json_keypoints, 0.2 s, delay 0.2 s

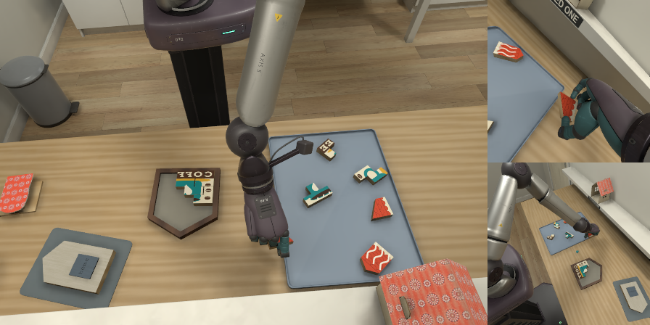R 608 96 78, 0 4 -100, 100 6 0, 26, tips 17 19 107, 17 75 108, 6 45 63, -10 41 57, -22 41 52. Base. Camera 856 9 750, -55 7 -83, 19 98 -4
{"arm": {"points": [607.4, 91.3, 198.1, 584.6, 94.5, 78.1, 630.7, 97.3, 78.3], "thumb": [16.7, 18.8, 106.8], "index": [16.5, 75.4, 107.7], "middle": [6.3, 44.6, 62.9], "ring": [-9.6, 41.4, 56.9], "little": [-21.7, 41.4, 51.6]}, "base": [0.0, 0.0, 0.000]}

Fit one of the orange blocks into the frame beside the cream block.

{"arm": {"points": [555.4, 29.1, 197.2, 548.3, 44.1, 77.4, 570.6, 22.5, 77.4], "thumb": [16.5, 25.4, 104.8], "index": [17.6, 67.1, 105.4], "middle": [6.3, 44.7, 62.8], "ring": [-10.6, 42.3, 56.0], "little": [-21.6, 42.3, 50.7]}, "base": [-0.2, 0.1, 0.000]}
